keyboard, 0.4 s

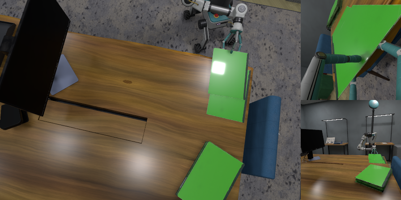R 562 1383 680, -17 29 -94, 5 96 28, 59, tips 0 20 185, 34 28 200, -34 28 200. Base. Camera 1418, 1 97 25, 100 -1 0

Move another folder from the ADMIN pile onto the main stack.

> a28 r59 s51 k3 e4 j1 z2
